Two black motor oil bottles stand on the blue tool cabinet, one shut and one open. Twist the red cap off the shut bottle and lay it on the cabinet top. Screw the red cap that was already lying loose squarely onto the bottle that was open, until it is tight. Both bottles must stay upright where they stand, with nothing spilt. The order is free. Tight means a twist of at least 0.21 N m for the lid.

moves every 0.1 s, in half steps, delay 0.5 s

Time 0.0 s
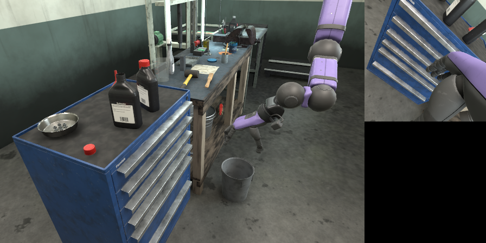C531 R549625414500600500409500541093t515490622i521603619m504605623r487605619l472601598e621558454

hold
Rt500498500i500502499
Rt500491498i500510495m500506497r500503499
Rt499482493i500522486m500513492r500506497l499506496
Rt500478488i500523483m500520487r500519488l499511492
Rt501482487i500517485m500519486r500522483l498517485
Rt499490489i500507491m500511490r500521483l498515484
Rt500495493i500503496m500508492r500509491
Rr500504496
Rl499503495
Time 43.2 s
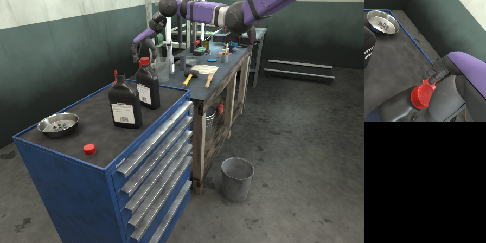C531 R458575502500600500401500511059t515510622i521585623m504585623r488585620l472586605e546529457

Rt500502500i500495500m500495500r500495500l500495501
Rt500502500i500494500m500495500r500495500l500495501
Rt500503500i500494500m500495500r500495500l500495501
Rt500503500i500494500m500495500r500495500l500495501
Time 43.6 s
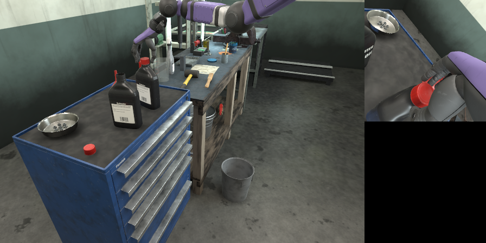C531 R458575502500600500401500511048t515515622i521579623m504578623r488579620l472584606e546529457

Rt500505500i500494500m500499500r500495500l500495500
Rt500505500i500499500m500501500r500495500l500495500
Rt500503499i500497499m500498499r500494500l500493500
Rt500508498i500493499m500495499l500493500
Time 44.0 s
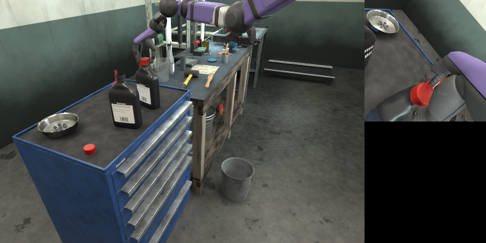C531 R458575502500600500401500511039t515518622i521572623m504571623r488572620l472578607e547529457

Rt501514496i499490498m500493498
Rt501515496i499489498
R500498500500496500500t501516496i499489498m500493498r500499500l501498500
R500490500500492500500
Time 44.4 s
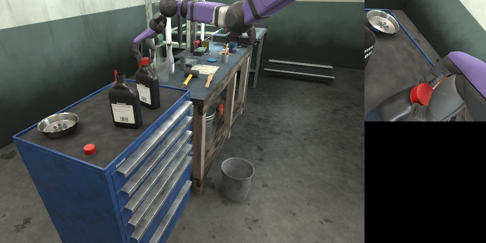C531 R458575502500600500401500511035t515520623i521570623m504571623r488566620l472571608e546528457

R502480501500490500500r500499500
R502470501
R500462500
R498454499
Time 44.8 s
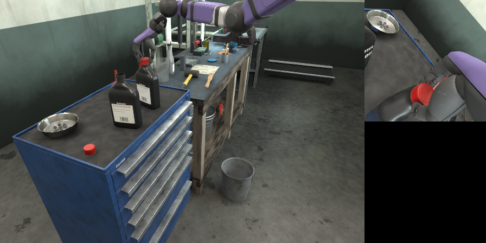C531 R458575502500600500401500511032t515522622i521568623m504570623r488563620l472565608e546529457

R500460500
hold
R500496500
hold
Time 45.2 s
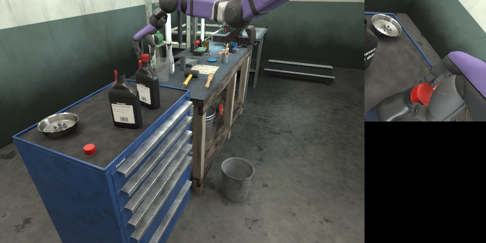C531 R458571502500600500400500506032t515521622i521568623m504569623r488562620l473564608e546525460

hold
R493496483511500506500
R486492463520502513500
R475490429524502515500
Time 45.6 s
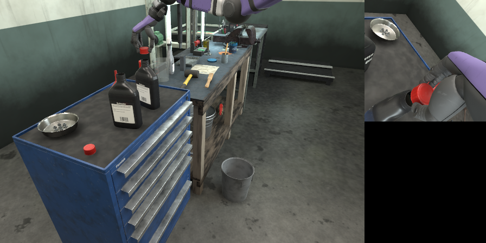C531 R458564502500600500400500506032t515521622i521568623m504569623r488562620l473564608e545522462

R465482410523504512500
R456482389516502509500
R453490381508500507500
R451498380502500505500
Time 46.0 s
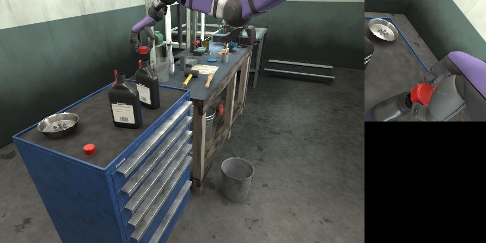C531 R457564500497600505400497506032t515521622i521568623m504569623r488562620l473564608e545524460

R450508379496500503500
R449518384491498500500
R452532387489498499500
R455552394486498497500
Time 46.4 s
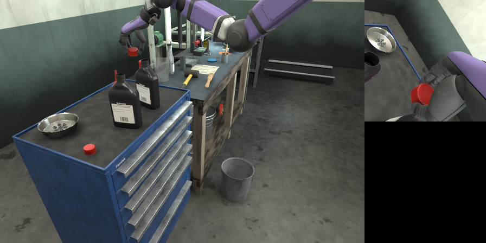C531 R449560481489598519401488507032t515521622i521568623m504569623r488562620l473564608e546540444

R459570400484498496500
R463588421485502494500
R472604435488506493500
R480616453490510493500
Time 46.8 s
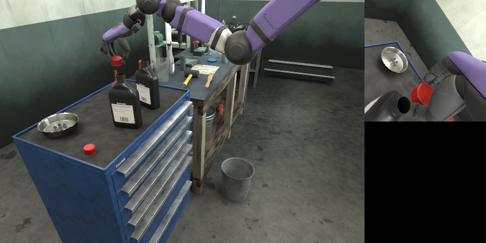C531 R438562456488598515401487507032t515521622i521568623m504569623r488562620l473564608e543545429

R488618468494512490500
R492600485499512490500
R496572495499510493500
R500540500500506496500
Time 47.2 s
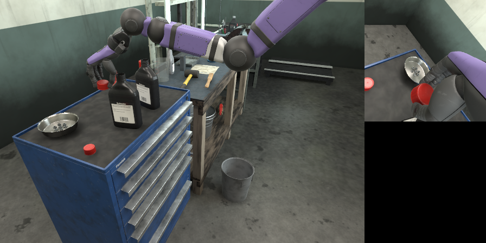C531 R430582434493600503401492509032t515521622i521568623m504569623r488562620l473564608e540547416

hold
hold
hold
hold
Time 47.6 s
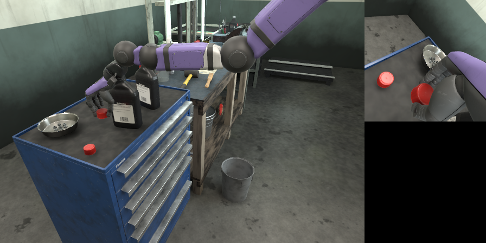C531 R428601430499600500401499516032t515521622i521568623m504569623r488562620l473564608e537546413

R499508502e500510500
R500524500e500526500
R500542500e500540500
R500552500e500544500
R500554500e500544500
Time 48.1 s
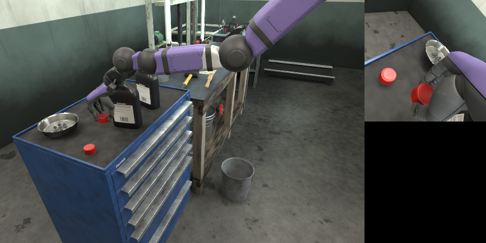C531 R428604430500600500402500518032t515521622i521568623m504569623r488562620l473564608e536545412

R500550500e500542500
R500542500e500544500
R500536500e502546501
R500528500e503544499
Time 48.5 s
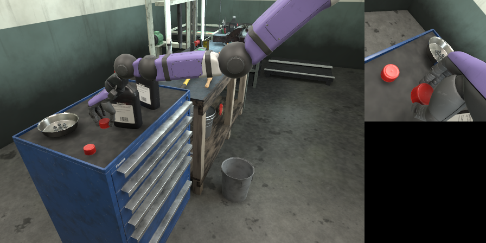C531 R428611430500600500402500518032t515521622i521568623m504569623r488562620l473564608e536550412

R500514500
hold
hold
hold
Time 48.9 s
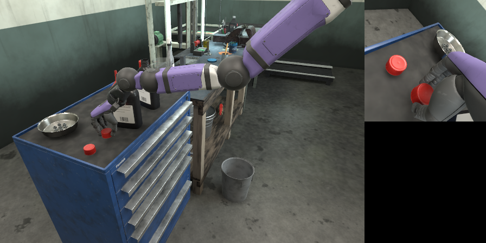C531 R428621430500600500402500518032t515521622i521568623m504569623r488562620l473564608e536559412

hold
R499512502
R497520501
R497520501
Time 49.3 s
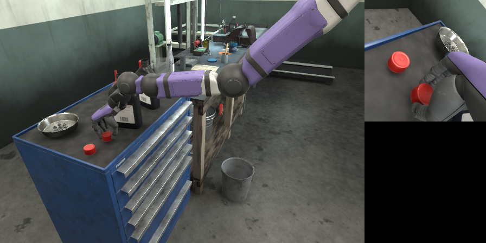C531 R428624430500600500402500518032t515521622i521568623m504569623r488562620l473564608e536565412

R498514499t501512498i500492499m501495499
R500510500t500504500i500497500m500498500
R503506499t500499500i500501500m500501500r500501500l500501500
R504506500500500500500t500498500i500503500m500503500r500503500l500503500
Rt500497500i500506500m500504500r500504500l500504500
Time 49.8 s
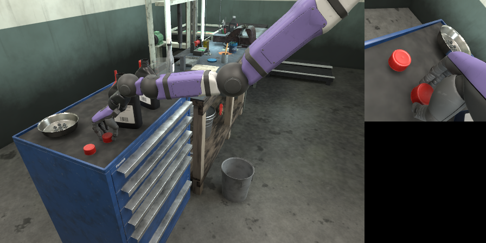C531 R428626430500600500402500518032t515521622i521568623m504569623r488562620l473564608e535564412

Rt500496500i500508500m500505500r500505500l500505500
Rt500491500i500511500m500511500r500515500l500513499
Ri500507499m500511500
Rt500491499m500510499r500511500l500509499
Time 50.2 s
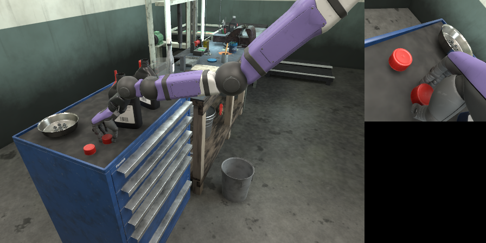C531 R427627430500600500402500518034t515520622i521568624m504569623r488562620l473564608e535563412

Rt500498500i500505499m500504500l500506499
Ri500503500m500501500
Rt500507500i500499500m500497500
Rt500512499i500494500m500495500
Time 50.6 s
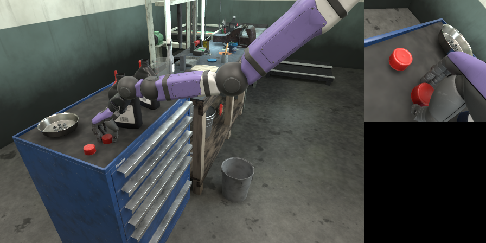C531 R427627430500600500402500518043t515517622i521577624m504575623r488569620l473571608e535564412

Rt501516498i500492500m500494500
Rt501514498i500493500m500494500
Rt500494501i500502500m500500501
Rt499489502
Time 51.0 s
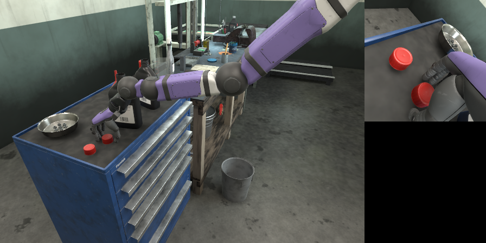C531 R427627430500600500402500518057t515512622i521584623m504583623r488580620l473581606e535564412

Rt499488502m500503501
Rm500503500
R503502499t499492500i500503500m500506500r500503500l500502500
R503484499t499491500i500504500m500508500r500505500l500504499
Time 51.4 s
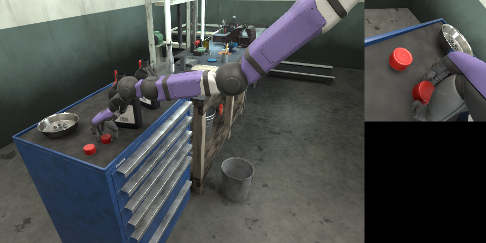C531 R427627430500600500402500518036t516526620i521576623m504579623r488580620l473582606e535564412

R500462496t500491500m500505500
R483446481500496500500t500498500m500501500
R468446462500492500500t500502500
R454462446500490500500
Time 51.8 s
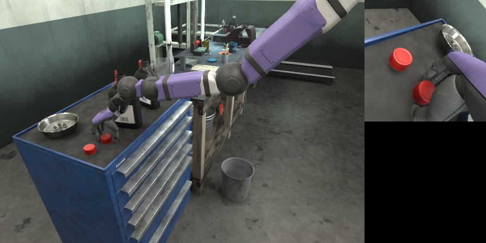C531 R427627430500600500402500518047t515517622i521580623m504579623r488580620l473582606e535564412

R452484437500490500500m500499500
R461502451500492500500
R475508470500494500500
R491508488
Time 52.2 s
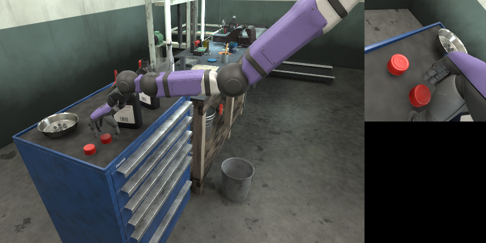C531 R427621429500600500401500517062t515508622i521584623m504586623r488585620l473586605e535564412

hold
R500502500
hold
hold
